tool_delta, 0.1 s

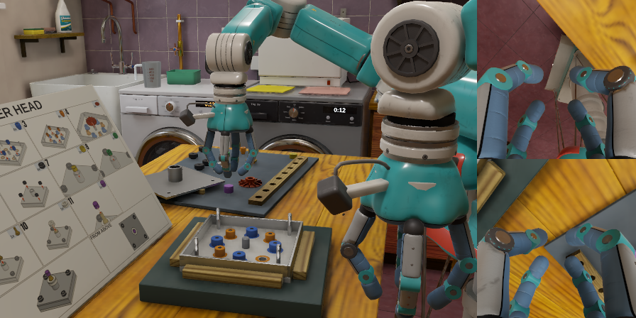R -18 275 911, -1 100 0, 23 0 97, 27, tips 0 -20 123, 20 0 123, 0 20 123, -20 0 123. L 146 237 404, 0 100 0, -96 0 27, 38, tips 0 25 123, 25 0 123, 0 -26 123, -25 0 123. Base. Camera 383, 0 27 96, 100 1 0

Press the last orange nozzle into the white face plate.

R510556500499500500501t500500500i500500500m500500500r500500500 L500500499500500500501t500500500i501500500m500500500r499500500 B500500500
